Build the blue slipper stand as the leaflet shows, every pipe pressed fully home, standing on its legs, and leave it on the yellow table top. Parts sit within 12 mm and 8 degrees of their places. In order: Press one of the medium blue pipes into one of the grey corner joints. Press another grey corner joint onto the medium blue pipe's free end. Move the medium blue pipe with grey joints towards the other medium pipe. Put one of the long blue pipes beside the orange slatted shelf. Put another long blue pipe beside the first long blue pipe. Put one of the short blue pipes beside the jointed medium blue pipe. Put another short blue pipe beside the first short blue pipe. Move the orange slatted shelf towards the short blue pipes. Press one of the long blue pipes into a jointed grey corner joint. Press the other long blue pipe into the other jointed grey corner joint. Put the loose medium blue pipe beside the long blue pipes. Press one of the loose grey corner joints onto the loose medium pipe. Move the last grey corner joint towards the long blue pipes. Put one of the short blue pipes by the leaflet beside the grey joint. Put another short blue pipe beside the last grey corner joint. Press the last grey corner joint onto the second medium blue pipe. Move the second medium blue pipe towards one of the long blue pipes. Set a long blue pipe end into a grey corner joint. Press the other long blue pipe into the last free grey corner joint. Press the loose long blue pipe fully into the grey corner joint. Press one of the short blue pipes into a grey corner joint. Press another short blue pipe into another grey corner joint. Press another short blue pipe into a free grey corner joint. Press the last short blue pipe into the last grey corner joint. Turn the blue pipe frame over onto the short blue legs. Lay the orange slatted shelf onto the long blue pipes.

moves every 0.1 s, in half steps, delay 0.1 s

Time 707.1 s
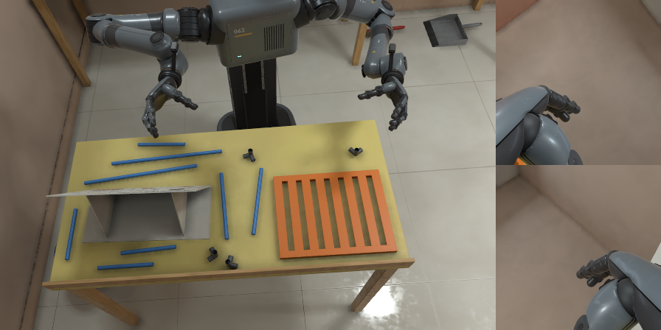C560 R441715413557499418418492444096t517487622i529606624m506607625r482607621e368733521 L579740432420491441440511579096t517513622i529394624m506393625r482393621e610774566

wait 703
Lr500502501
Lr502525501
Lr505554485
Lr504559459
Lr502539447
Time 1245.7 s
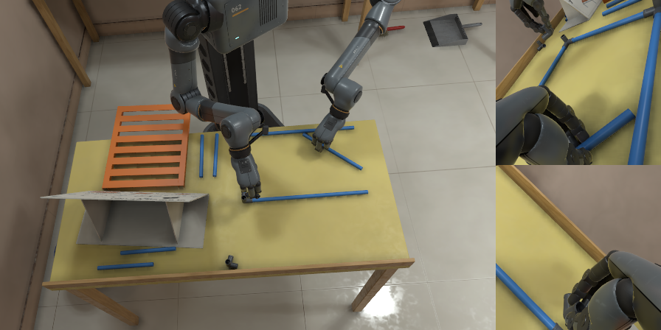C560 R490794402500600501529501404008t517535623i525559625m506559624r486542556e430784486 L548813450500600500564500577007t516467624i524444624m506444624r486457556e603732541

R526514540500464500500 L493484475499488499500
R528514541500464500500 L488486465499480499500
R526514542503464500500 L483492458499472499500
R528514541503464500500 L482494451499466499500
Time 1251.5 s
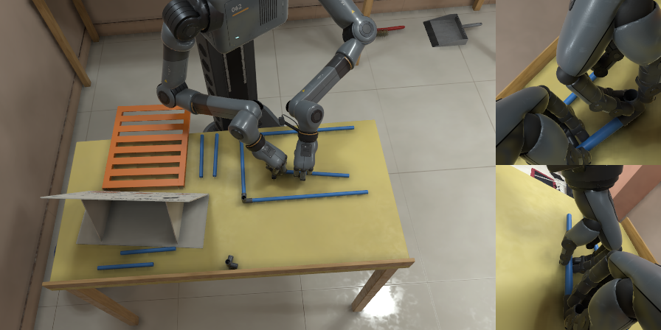C560 R507810427498600501586502450008t516532624i524556624m506557623r486543556e419782492 L527813423501600500514500599006t515467624i524444624m506444624r486457556e582753521

R503512500503500500500
hold
L486500501
hold
R503510500 L490500499t507469487
Rt504532486i499490496m500489495 L494500500
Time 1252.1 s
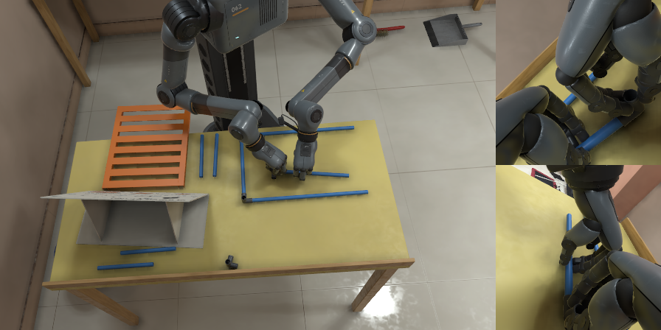C560 R507810427498600500586502450008t516532624i524555623m506557623r486543556e419782492 L527813423501600500514500599006t515467624i524444624m506444624r486457556e582753521

R501508501 L501498499
L508498497
R499508501 L511498497
L511500497
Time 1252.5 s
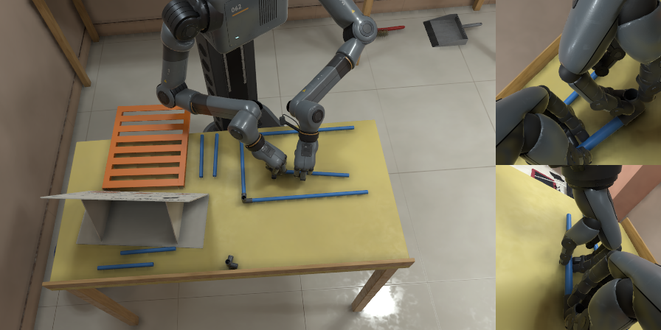C560 R506810427499600501586501450007t516534623i524557624m506558624r486543556e419783492 L527813423500600500515500599006t516467624i524444624m506444624r486457556e583753521

R497508500 L510500498
Ri499486495m500486494
hold
hold
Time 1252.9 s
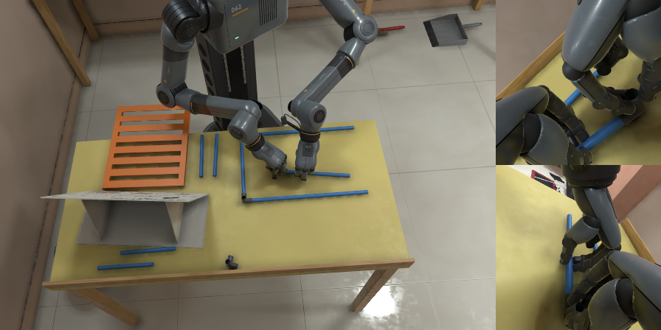C560 R507809427499600501587501450007t516535623i524558625m506559624r486543556e418782492 L528813423499600500515500599006t517467624i524444624m506444624r486457556e583752521

Rt502516495i499493497m500492497 Lt502484495i499509497m500506497
Rt500499500i500500499m500499500 Lt499500500i500501500m500501500
Ri500501500m500501500 Lt500501500i500499500m500499500
Rt500499500i500501500m500502500 Lt500501500i500499500m500498500
Rt500499500i500501500m500502500 Lt500501499i500498499m500498499
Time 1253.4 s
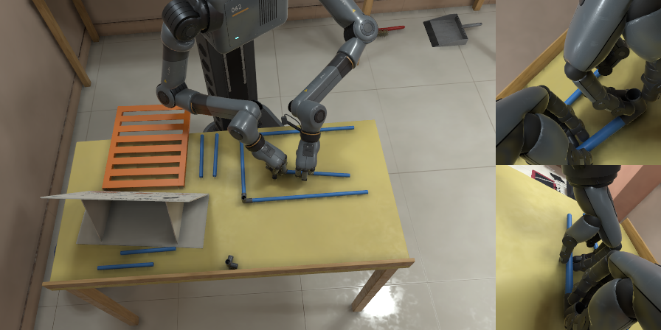C560 R507810427499600501587501450011t517533623i525560625m506561624r486543556e419782492 L529813423499600500515500599010t517469624i524442624m506443625r486457556e583752521

Rt500498500i500503500m500503500 Lt500502500i500497500m500497500
Rt500491500i501510500m500509500r500498504 Lt500507499i501490500m500491500r500501504
Rt500488500i501515500m500511500r500497506 Lt500510500i501487501m500487501r500503506
Rt500491500i502517500m500508500r500497507 L499500499t500508500m500489500r500503507
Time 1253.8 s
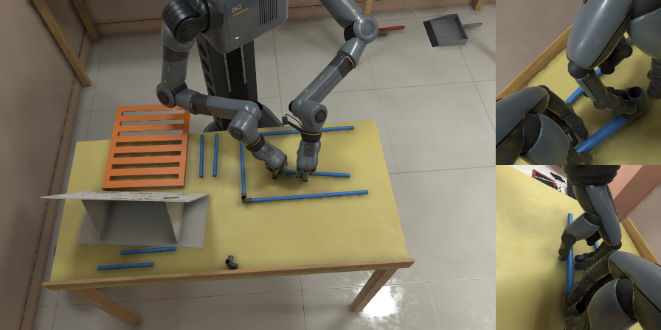C560 R506810427499600501587502450025t516525623i525565624m506569624r487541560e418782492 L529813423500600500515500599025t516475623i525434624m506434625r487459560e583752522

R499504499i501515500r500499506 Lt500504500r500501505
Rr500500504 Lr500500504
R500504500i501506501 Lr500500503
Rr500500501 Lr500500502
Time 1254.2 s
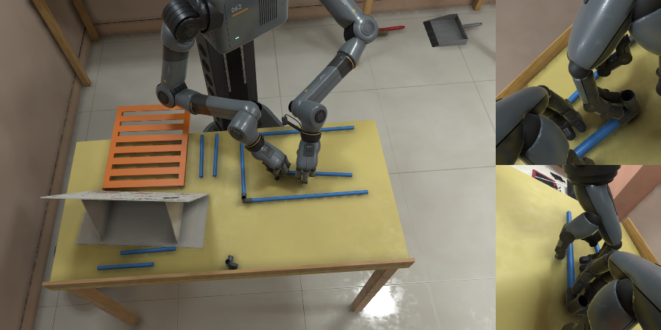C560 R506810427499600501587502450038t516521623i526577623m506572624r487540566e418782492 L529813423500600500515500599034t516479623i526428625m506428624r487460566e583752521

Ri500502501r500500501
Ri500500501
Ri500498501
Ri500498501
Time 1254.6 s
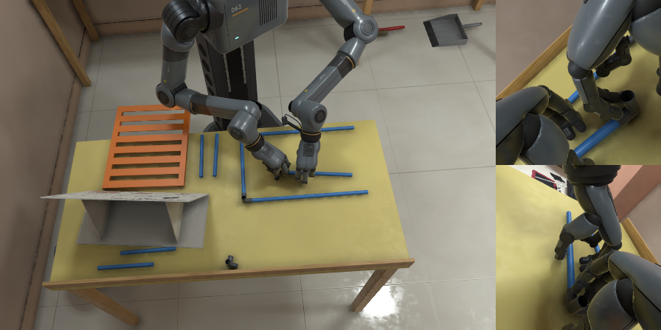C560 R506810427499600501587501450038t516521623i526577625m506572624r487540567e418782492 L529813423500600500515500599034t516479623i526428625m506428624r487460566e583752521

Ri500497501
Ri500496500
Ri500496500
R499502499i500495500 L501496499
R497496500 L500490500
R497480500i500497500 L501476501
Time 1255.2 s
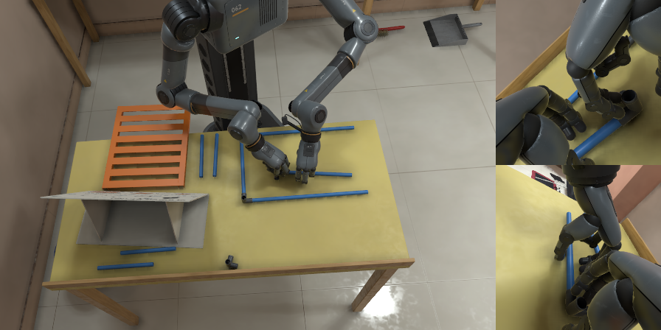C560 R506810427499600502587502450036t516521623i526573625m506572624r487540567e418782492 L529812423500600500515500599034t516479623i526428625m506428624r487460566e583752521

R500460500500500500500 L503460503497500500500
R500452500498500496500i500500499 L510450509494500500500
R499454501494500489500 L521448521489500501500
R497464503489500482500 L536454538480500504500
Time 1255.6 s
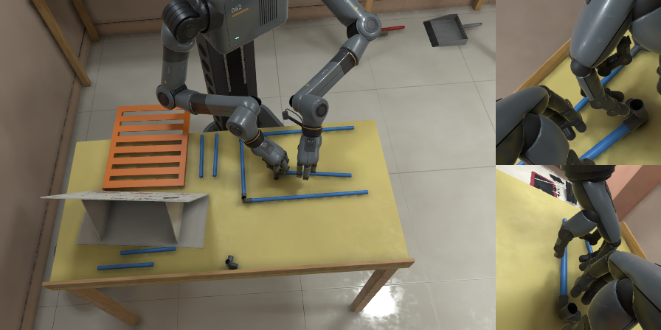C560 R506802427501600501586499450035t516521623i526571625m506572624r487540567e418782491 L530804424499600497515503599034t516479623i526428625m506428624r487460566e588750525

R495478503484500475500i500501500 L550462552472500504500e549502595
R495488503483500471500 L559472563466500505500e543506617
R495492503481502470500 L562474566465500506500
R493494502480502469500 L563478567462500506500
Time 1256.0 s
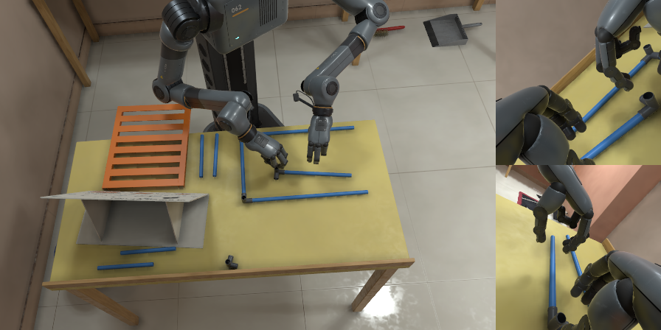C560 R506797427520597490584477451035t516521623i526572624m506572624r487540567e412781502 L541795435496597475514525596034t516479623i526428625m506428624r487460566e597751549

R493496502478500467500 L563478567462500506500
R495496503480500469500 L565478569463500505500
R496496502484500473500 L563478567463500505500
R496498502487500478500 L565484569468498506500
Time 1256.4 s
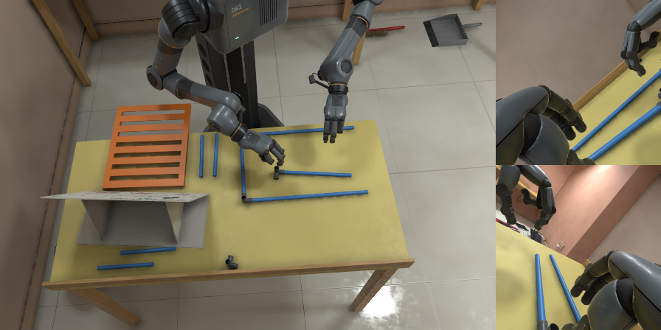C560 R506795427542588476576452456035t516521623i526572624m506572624r487540567e406778513 L555789448493586450512551585034t516479623i526428625m506428624r487460566e593755579

R497500500492502485500 L568490568475496504500
R497500500495502493500 L572496570483494501500
L576504574492492500500
L578508575500490500500
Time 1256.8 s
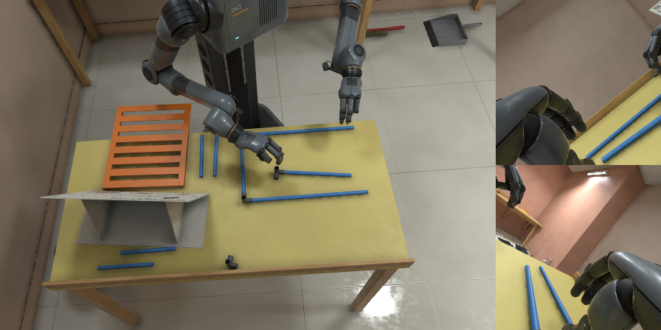C560 R506795427550582471571443458035t516521623i526572624m506572624r487540567e404776515 L569786462493576436509565576034t516479623i526428625m506428624r487460566e580756601

L581510575506490500500
L579512573508488500500
L579512573508488500500
L575510572507488501500
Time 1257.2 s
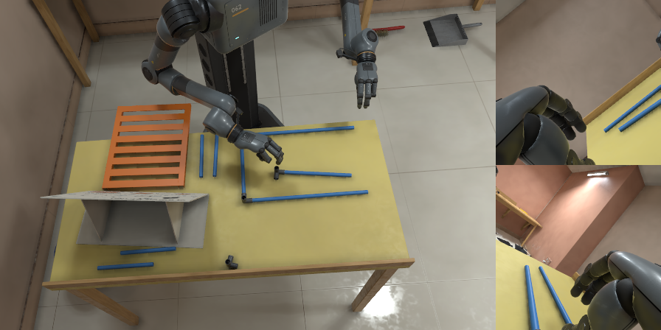C560 R506795427550582471571443458035t516521623i526572624m506572624r487540567e404776515 L586788479497579439503561579034t516479623i526428625m506428624r487460566e576747613

L567510563506490500500
L554508551506492500500
L537506533504494498500
L521504519503496500500
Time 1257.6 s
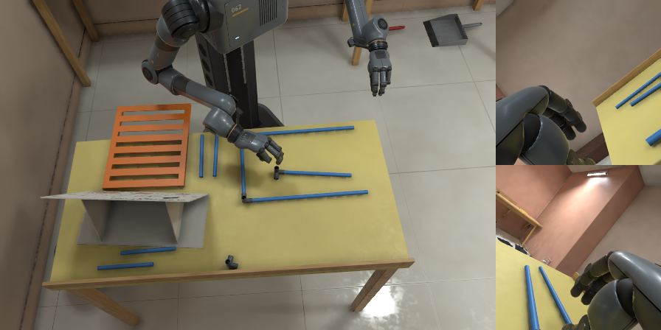C560 R506795427550582471571443458035t516521623i526572624m506572624r487540567e404776515 L599789491501581442498558581034t516479623i526428625m506428624r487460566e573741619

hold
hold
hold
hold
hold
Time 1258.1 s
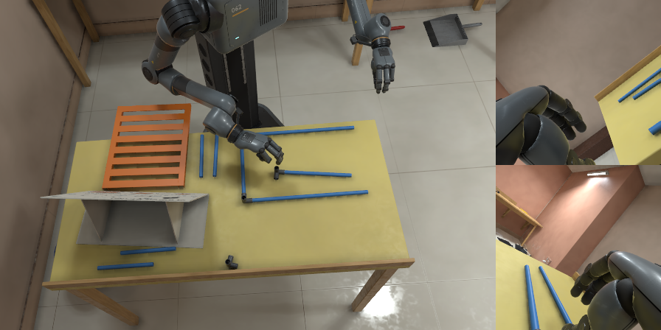C560 R506795427550582471571443458035t516521623i526572624m506572624r487540567e404776515 L601790492502582442497558582034t516479623i526428625m506428624r487460566e573741619

R501500501
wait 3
B500500498
B500500494
B500500487
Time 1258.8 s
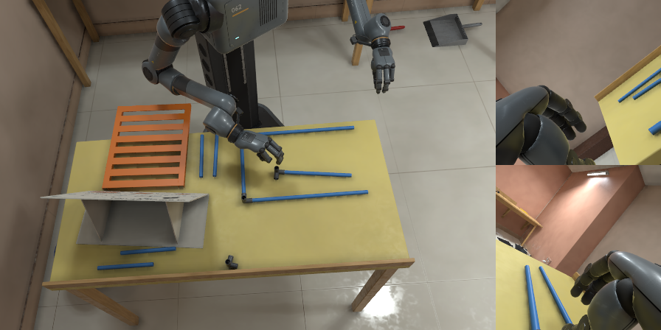C560 R506795427549582471571443458035t516521623i526572624m506572624r487540567e404776516 L601790492502582442497558582034t516479623i526428625m506428624r487460566e574741619

B500500480
R499500499 B500500473
L499500499 B500500468
B500500462
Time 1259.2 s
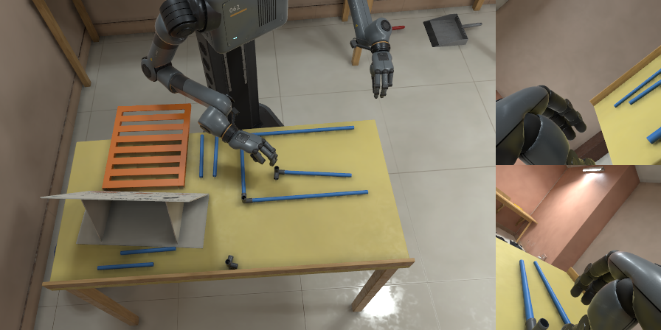C560 R498795426548582468568443454035t516521623i526572624m506572624r487540567e402776521 L597790484498582442502558582034t516479623i526428625m506428624r487460566e579741611

B500500456
B500500450
R497500500 L500500497 B500500445
B500500441
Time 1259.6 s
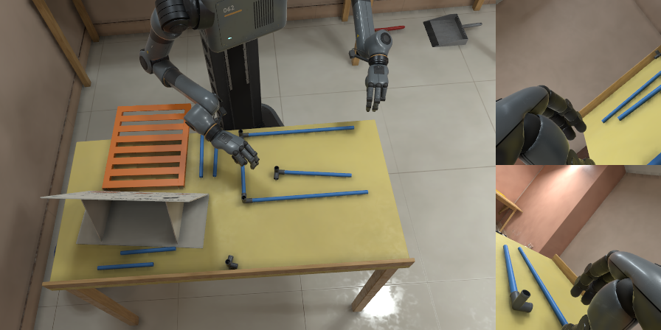C560 R481795424543582462561443445035t516521623i526572624m506572624r487540567e399776532 L587790469490582443514558581034t516479623i526428625m506428624r487460566e587741596

B500500436
B500500432
B500500427
B500500424
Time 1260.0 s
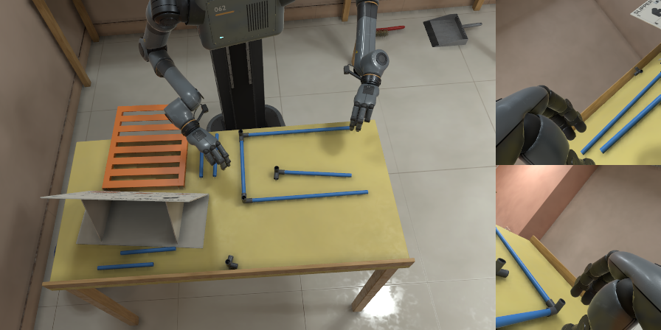C560 R457795426535582454549443434035t516521623i526572624m506572624r487540567e397776548 L570790449479582446529558576034t516479623i526428625m506428624r487460566e594741573

B500500421
B500500418
L497498500 B500500416
B500500414
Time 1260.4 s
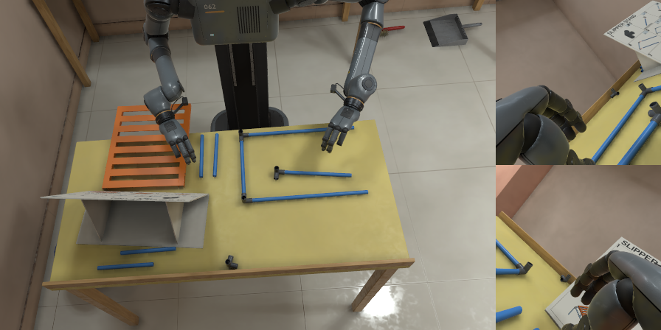C560 R429795434523582448532443425035t516521623i526572624m506572624r487540567e400776568 L544790430467582453546558567034t516479623i526428625m506428624r487460566e597741544

B500500414
L500500500 B500500414
R499500501 B500500414
B500500413
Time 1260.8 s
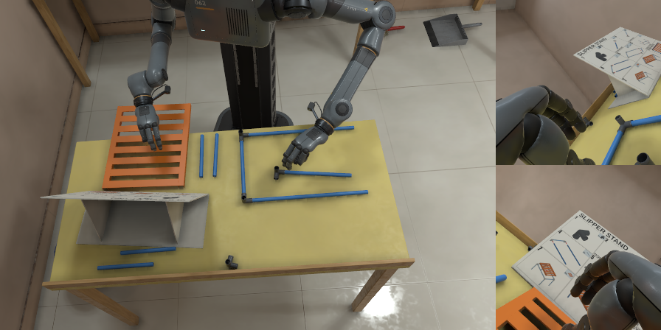C560 R401795451509582444512443419035t516521623i526572624m506572624r487540567e407776587 L511790417456582463562558553034t516479623i526428625m506428624r487460566e592741514

B500500415
B500500417
B500500418
B500500421
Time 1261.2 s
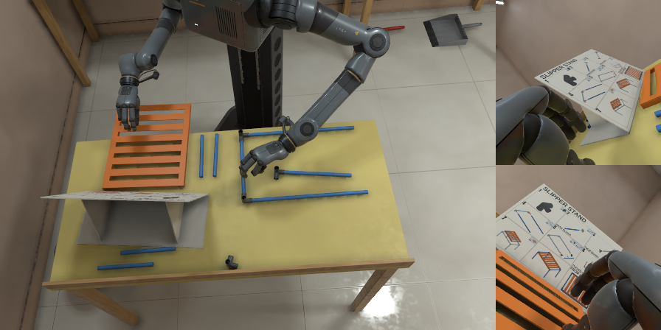C560 R380795473494582443491443418035t516521623i526572624m506572624r487540567e419776604 L477790413448582475573558536034t516479623i526428625m506428624r487460566e580741486

B500500424
B500500427
B500500431
R501500499 B500500436
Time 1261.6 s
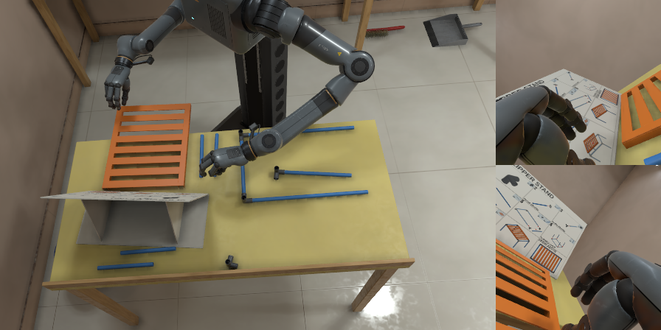C560 R365795497482582446473443422035t516521623i526572624m506572624r487540567e433776615 L447790416444582487580558519034t516479623i526428625m506428624r487460566e565741466

L503500500 B500500441
B500500447
B500500452
B500500457
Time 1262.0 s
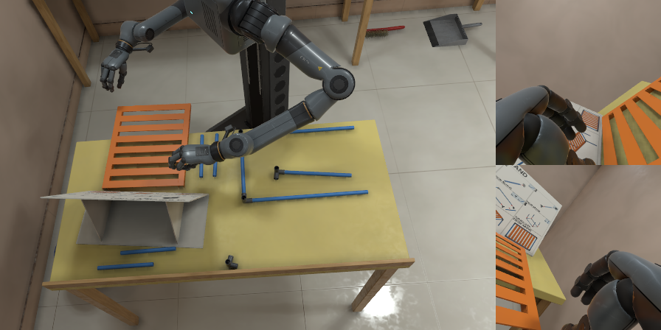C560 R358795517473582450460443428035t516521623i526572624m506572624r487540567e445776621 L425790424443582497582558505034t516479623i526428625m506428624r487460566e550741453

B500500463
B500500469
B500500476
R500500497 L501500499 B500500482
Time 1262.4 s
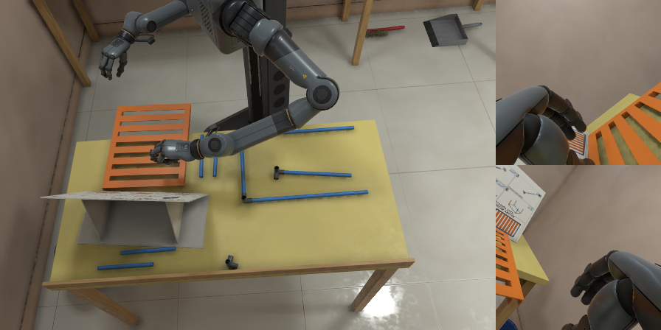C560 R356795530468582453453443433035t516521623i526572624m506572624r487540567e452776624 L412790430443582503582558496034t516479623i526428625m506428624r487460566e540741446

B500500488
L501500499
hold
hold
